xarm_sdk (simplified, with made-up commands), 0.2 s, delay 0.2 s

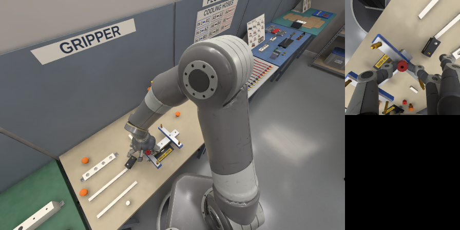R 279 355 982, 0 0 -100, -8 100 0, 22, tips 0 -25 176, 30 101 174, 0 21 177, -30 101 174. Base. Camera 13 169 1725, 59 10 -80, 17 -99 0
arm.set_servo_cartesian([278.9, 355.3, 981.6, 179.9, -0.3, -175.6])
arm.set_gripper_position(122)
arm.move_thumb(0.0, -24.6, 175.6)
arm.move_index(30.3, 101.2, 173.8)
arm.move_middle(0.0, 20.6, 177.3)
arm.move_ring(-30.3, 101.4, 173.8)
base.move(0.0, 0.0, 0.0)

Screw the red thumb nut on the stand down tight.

arm.set_servo_cartesian([279.2, 355.5, 982.4, 180.2, -0.1, -226.6])
arm.set_gripper_position(41)
arm.move_thumb(0.0, -9.2, 170.0)
arm.move_index(30.3, 98.8, 175.1)
arm.move_middle(0.0, 0.1, 168.8)
arm.move_ring(-30.3, 99.1, 175.1)
